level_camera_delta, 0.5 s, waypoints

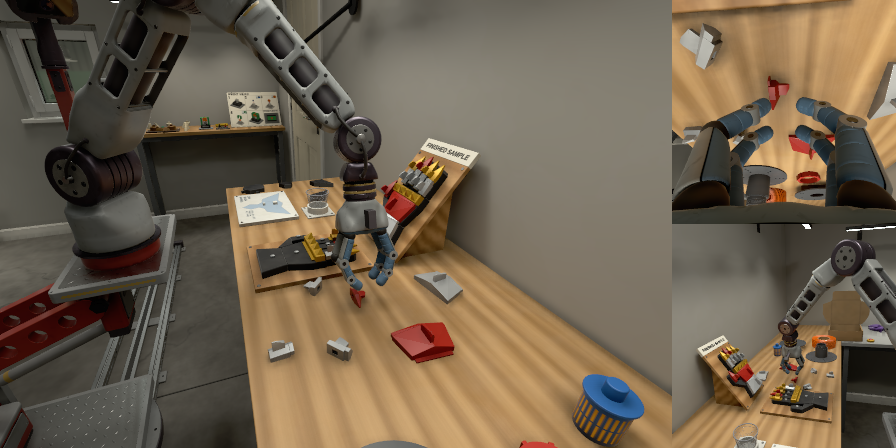R 56 349 505, 8 97 -25, 95 -1 30, 27, tips 19 -21 146, 18 22 146, -18 21 147, -18 -22 146. Base. Camera 409, 0 43 91, 100 0 0

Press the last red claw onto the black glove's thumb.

R502522501500501500501t500500500i500500500m500500500r500500500 B500500500
